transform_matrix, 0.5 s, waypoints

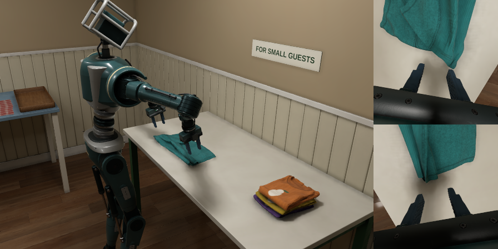R 373 -257 105, 25 1 -97, 97 0 25, 49. L 371 160 104, 24 1 -97, -97 0 -24, 47. Base. Camera -426 -1556 874, 46 80 -38, 86 -50 0
right matrix: -0.004 0.969 0.245 0.373 1.000 0.002 0.007 -0.257 0.006 0.245 -0.969 0.105; gripper: 0.049
left matrix: 0.007 -0.972 0.236 0.371 -1.000 -0.004 0.011 0.160 -0.010 -0.236 -0.972 0.104; gripper: 0.047
base: 0.000 0.000 0.000

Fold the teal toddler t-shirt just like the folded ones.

right matrix: -0.003 0.996 0.093 0.443 1.000 0.003 0.005 -0.239 0.004 0.093 -0.996 0.121; gripper: 0.043
left matrix: 0.006 -0.997 0.079 0.464 -1.000 -0.005 0.012 0.138 -0.011 -0.079 -0.997 0.117; gripper: 0.043
